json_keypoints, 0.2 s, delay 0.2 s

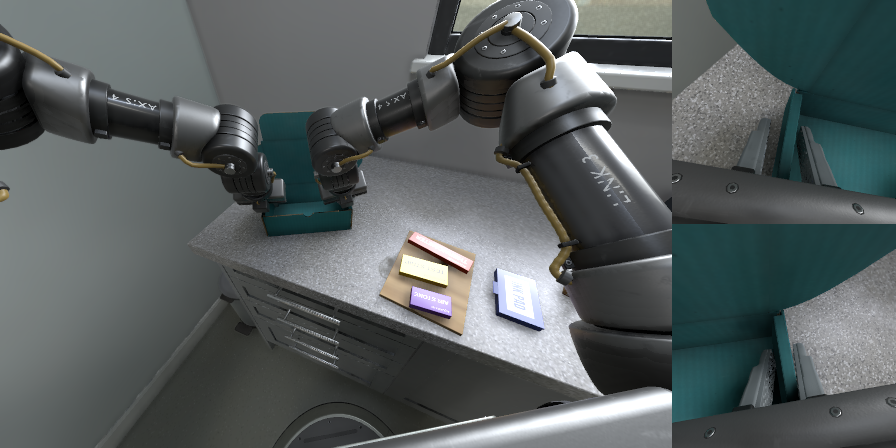R 632 -110 30, 57 -20 -80, 0 -97 24, 22. L 634 105 38, 59 2 -80, -2 -100 -3, 30. Base. Head -8 44. Camera 128 -10 425, 71 -10 -69, -14 -99 0
{"right": {"points": [563.7, -86.0, 126.4, 631.8, -89.7, 25.5, 631.7, -130.0, 35.5]}, "left": {"points": [562.2, 102.9, 134.4, 633.1, 79.6, 37.2, 634.0, 129.9, 38.7]}, "base": [0.0, 0.0, 0.000], "head": [-0.141, 0.770]}

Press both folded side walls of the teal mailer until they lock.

{"right": {"points": [562.8, -98.4, 129.1, 633.2, -80.0, 29.5, 632.7, -136.1, 34.8]}, "left": {"points": [565.4, 101.5, 133.4, 636.1, 78.3, 36.0, 637.0, 128.6, 37.6]}, "base": [-0.1, 0.0, 0.000]}
